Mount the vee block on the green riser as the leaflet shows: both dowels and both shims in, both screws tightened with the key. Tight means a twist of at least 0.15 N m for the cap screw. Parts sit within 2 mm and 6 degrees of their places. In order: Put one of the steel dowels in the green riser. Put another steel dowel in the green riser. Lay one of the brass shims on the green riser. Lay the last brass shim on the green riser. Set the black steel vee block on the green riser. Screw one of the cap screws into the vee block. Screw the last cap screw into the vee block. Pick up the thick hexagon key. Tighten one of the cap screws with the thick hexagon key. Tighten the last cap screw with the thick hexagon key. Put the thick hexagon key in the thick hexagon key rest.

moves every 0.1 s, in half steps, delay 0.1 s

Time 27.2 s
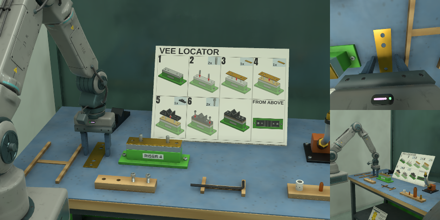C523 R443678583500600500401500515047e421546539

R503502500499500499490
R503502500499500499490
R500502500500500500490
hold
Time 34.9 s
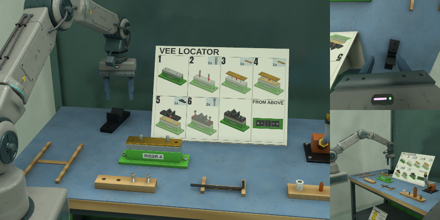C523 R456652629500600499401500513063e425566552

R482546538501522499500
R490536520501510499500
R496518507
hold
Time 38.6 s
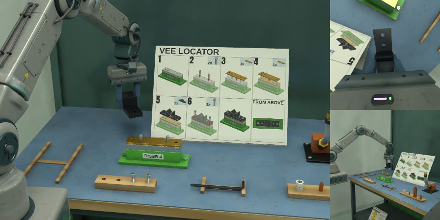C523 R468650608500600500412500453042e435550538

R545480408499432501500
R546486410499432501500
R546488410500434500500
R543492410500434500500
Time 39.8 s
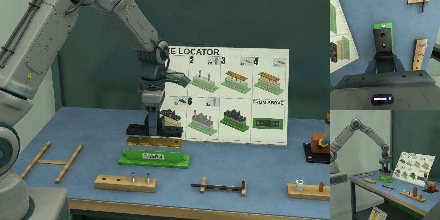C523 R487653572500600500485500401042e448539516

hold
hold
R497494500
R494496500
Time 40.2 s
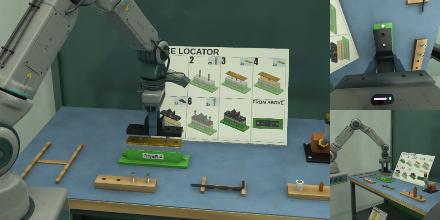C523 R487653573500600500485500401042e448539516

R496500499
R499502499
R500502497
R500502500
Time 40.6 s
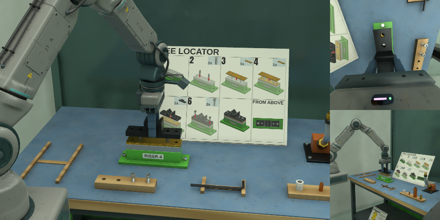C523 R486655573500600500485500401042e449539516

R500502500
R500502500
R499502499
R499502499
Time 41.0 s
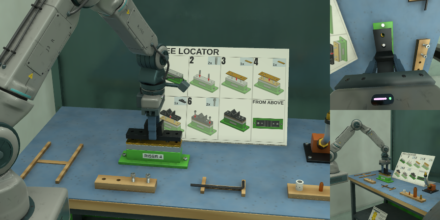C523 R486657573500600500485500401042e449540517

R499502499
R499502499
R499502499
R500502500
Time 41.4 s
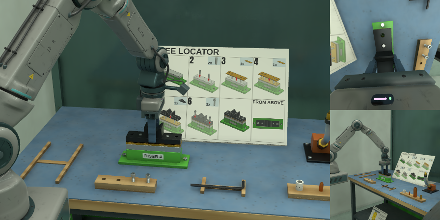C523 R486659573500600500485500401042e450541518

hold
hold
R500494500
hold
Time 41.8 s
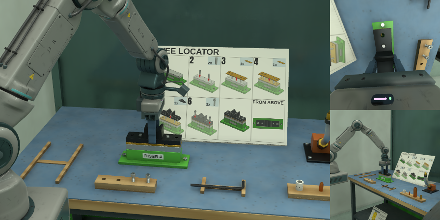C523 R486660573500600500485500401042e450542518

hold
hold
R499500499500500500511
hold
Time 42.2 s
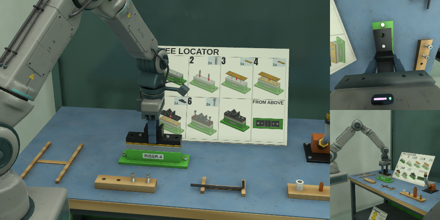C523 R486660573500600500485500401042e450542518

hold
hold
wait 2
R500478500
R500454500
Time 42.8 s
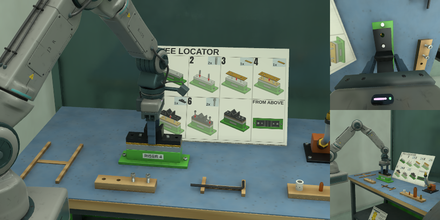C523 R486659572500600500485500401053e450541518

R500436500
R500430494500498500500
R497434470500482500500
R493448442499462501477
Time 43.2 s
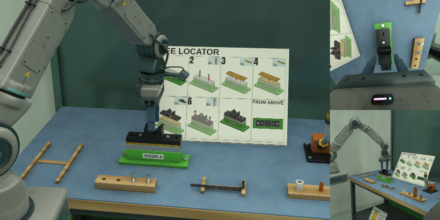C523 R486645571500600500487500401053e445534510

R491472408499444501500
R491498390500430500500
R488528387500430500500
R488556400499438501500
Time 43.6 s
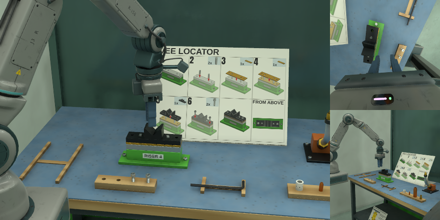C523 R484641551501600500532500405030e442527496

R492578425499456501500
R496586448499472501500e549522493
R497572470500486500500e552526496
R498550487500494500500e540522498
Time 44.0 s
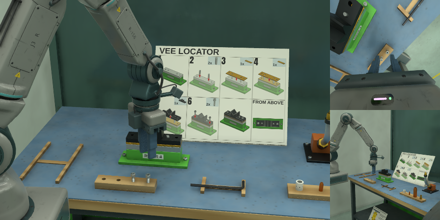C523 R483656537500600499557499418030e448529493

R498524496
R499508499
R500500500
hold
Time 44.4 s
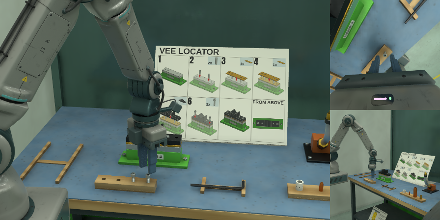C523 R483663535500600499559500420030e454532493

hold
hold
R500512500
R501526501
R501528501
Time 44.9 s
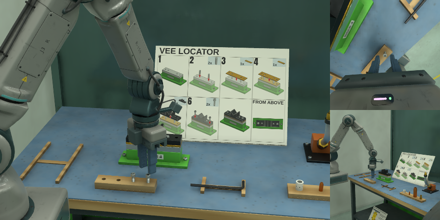C523 R483665535500600500559500419030e455534495

R500520500
R499510499
hold
hold
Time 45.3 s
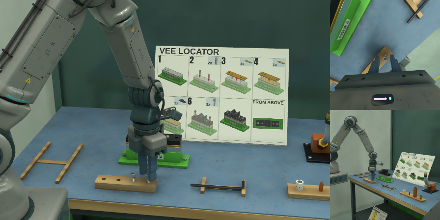C523 R483668535500600500559500419030e457535496

R500500500500500500470
hold
hold
hold
hold
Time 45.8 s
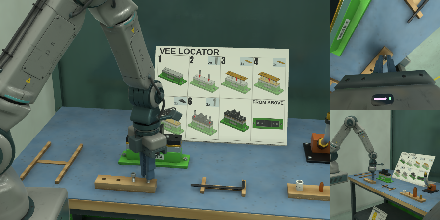C523 R483668535500600500559500419012e457535496

hold
R500464500
R503428503
R508410515500498500500
R517412534501494501500
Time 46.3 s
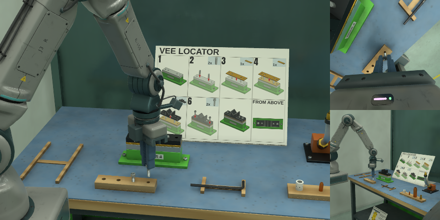C523 R483658536501600500559499420012e453531493

R533428559501488501500
R544450577500486500500
R550474591500484500500
R552492595500482500500
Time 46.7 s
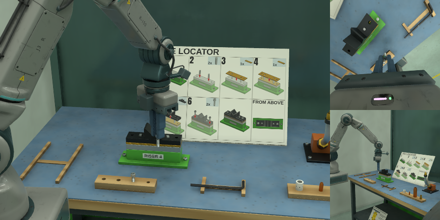C523 R492644552500600500568500426012e453532494

R547506585500484500500
R541514571500488500500
R530518551501492499500
R519518533501496499500e530532514
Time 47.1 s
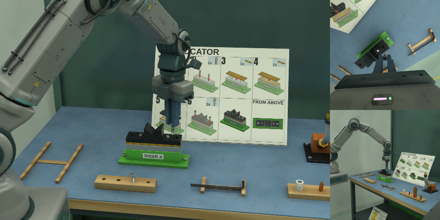C523 R500646567499600499574500433012e461540502

R508512515e523520502
R504504504
hold
hold
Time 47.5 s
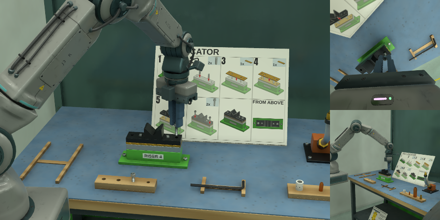C523 R502648570500600500575500433012e465545504

hold
R500500500
R501502501
R501506501
R500510500
R499510499
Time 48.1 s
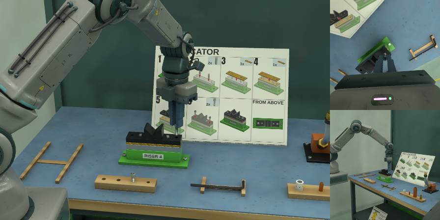C523 R502648570500600500575500433012e465545504

R500510500
R500510500
R500510500
R500510500
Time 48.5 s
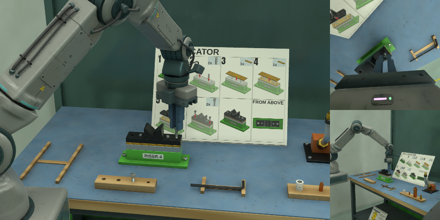C523 R502651570500600500575500433012e466546504

R500512500
R500512500
R499510499
R499508499
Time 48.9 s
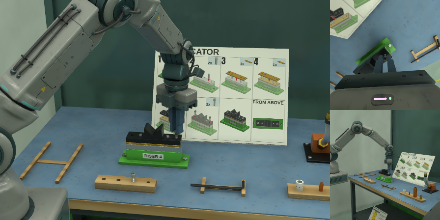C523 R502653570500600500575500433012e467547505

R500510500
R501510501
R500508500
R500504500
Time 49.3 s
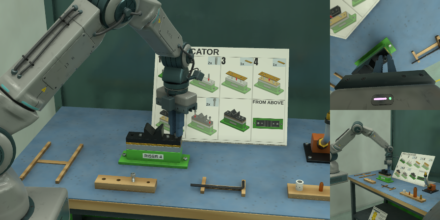C523 R502655570500600500575500433012e467548506

hold
hold
R501504501500532500500
R501504501500570500500
R500504500499594499500
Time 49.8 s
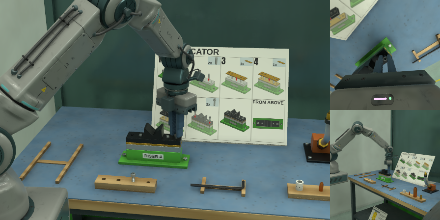C523 R502655570499600500562500422012e466547507

R500504500499608499500
R500504500500614497500
R500504500500616497500
R500504500500616500500
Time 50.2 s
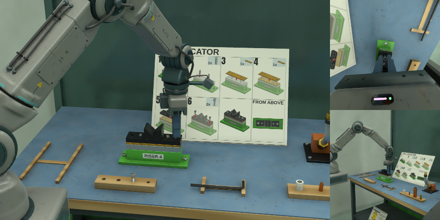C523 R502656570500600500487500401012e460545513

R500504500500616500500
R500504500500616500500
R499504501500616500500
R500504503500616500500
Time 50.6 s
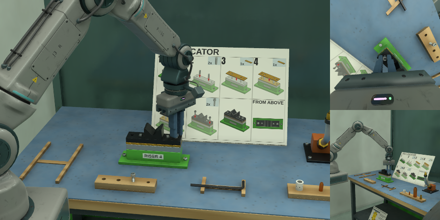C523 R502656570500600500416500446012e454545518

R501504501500616500500
R501504501500616500500
R501504501500616500500
R501502501500616497500
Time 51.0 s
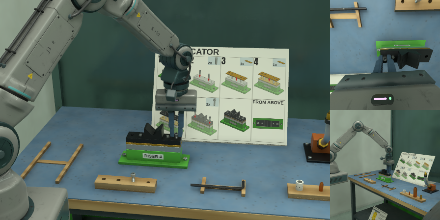C523 R502656570499600500404499529012e449545524

R503502503500616497500
R503502503500616500500
R503502503501616499500
R503502503501616499500
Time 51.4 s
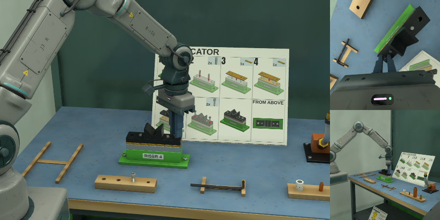C523 R502656570499600500451500587012e444546529

R504502501501616499500
R504502501501614499500
R504502501501614499500
R504502501500616497500
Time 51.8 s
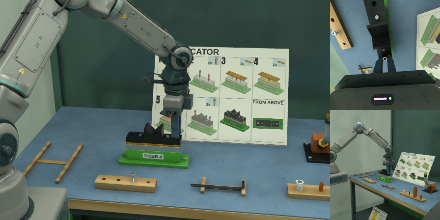C523 R502656570499600500544500590012e437549536

R504500501500616497500
R504500501501616499500
R504500501501616499500
R503500500500616497500
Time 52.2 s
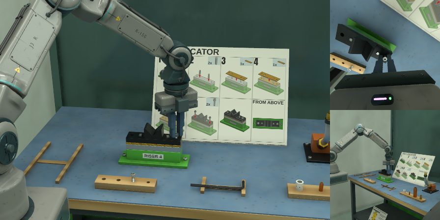C523 R502656570499600500597501524012e432553542

R503500500500612497500
R503500500500600497500
R503500500500582497500
R503500500501550499500
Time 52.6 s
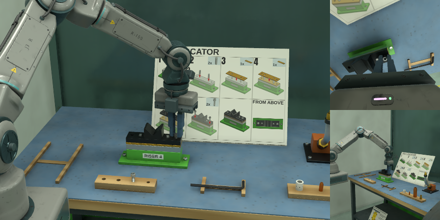C523 R502656570500600500585500448012e427558547

Re492510509
hold
hold
R503500500499500499510
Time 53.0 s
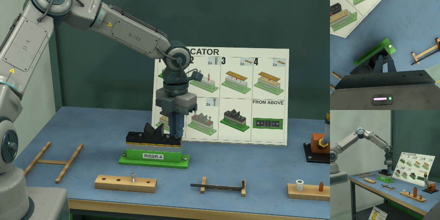C523 R502657570500600500577500436012e426559548

R503500500499500499507
R501500501
hold
R500500500500494500500
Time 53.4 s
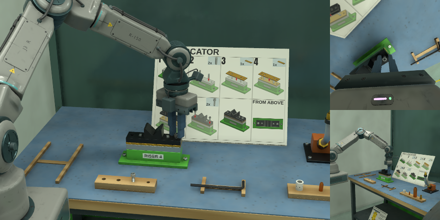C523 R502657570500600500577500436019e426559548

R500498500500466500500
R499496501500434500500
R497498500499408501500
R500500500499392501500
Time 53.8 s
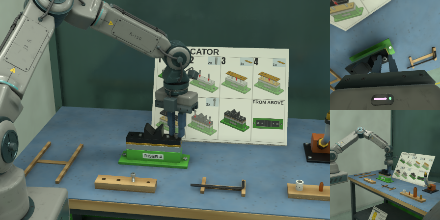C523 R502656570500600500594500466019e428556545

R500500500500386500500
R500498500500386500500
R500498500499386501500
R501500499499386501500
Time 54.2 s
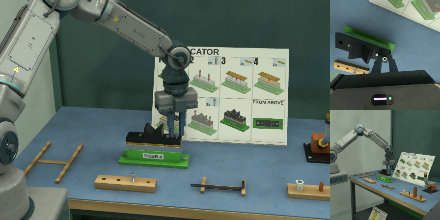C523 R502656570500600500587500549019e434551539

R501500499500386500500
R499500499500386500500
R499500501499386501500
R500500500499384501500
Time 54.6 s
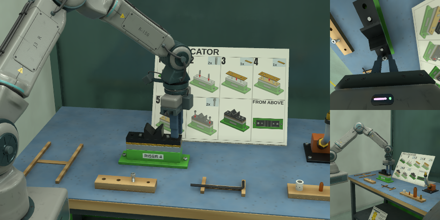C523 R502656570501600500519500598019e440547533

R501500501499384501500
R500500500499386501500
R500500500500386500500
R499498499501386501500
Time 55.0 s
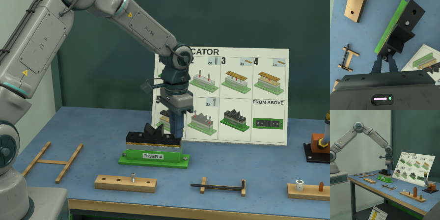C523 R502656570500600500446500584019e444546528

R499498499499386501500
R500500500499386501500
R500502500500386500500
R501500499500386500500
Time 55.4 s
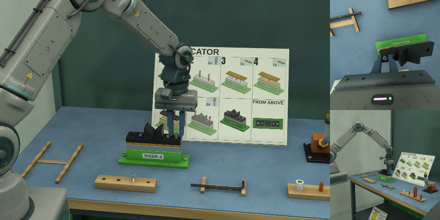C523 R502656570500600500401500513019e450545522

R500500500500386500500
R499500501499386501500
R500500500499386501500
R500500500501386501500
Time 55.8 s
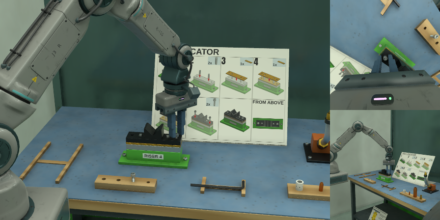C523 R502656570500600499434500425019e458545515

R499500499501386501500
R499500499500386500500
R500502500500386500500e522506482
R500502500500388500500
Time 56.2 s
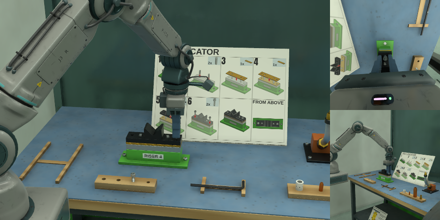C523 R502656570500600500504500400019e462546510

R500500500500400500500
R500500500500418500481
R499500501500452500500
hold
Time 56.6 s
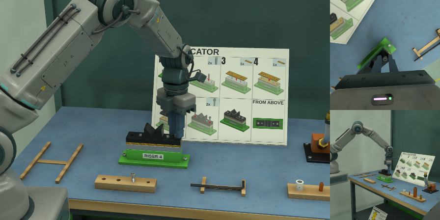C523 R502656570501600500574500433012e467548506

hold
R499500501500506500500
R500500500500534500500
R500500500500566500500
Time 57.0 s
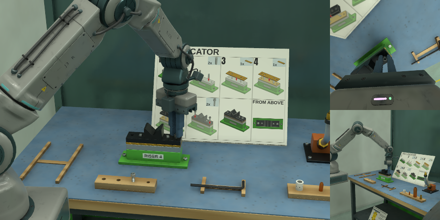C523 R502656570501600500573499431012e467548507

R500500500500592500500
R499500501500608500500
R499500501500614500500
R499500501501614499500
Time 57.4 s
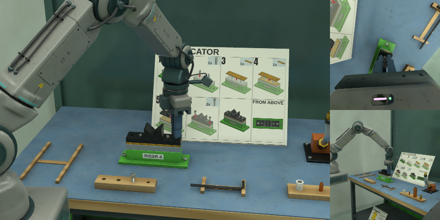C523 R502656570500600500509500400012e461546512

R499500501501614499500
R500500503500614500500
R500500503500614500500
R500500503501614499500
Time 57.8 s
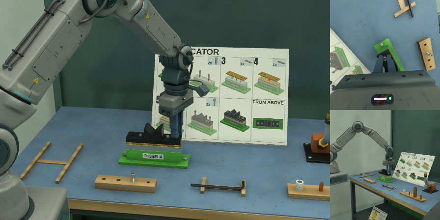C523 R502656570500600500438500422012e457545516

R500500503501616499500
R500500503500616500500
R502500504500614500500
R502500504501614499500
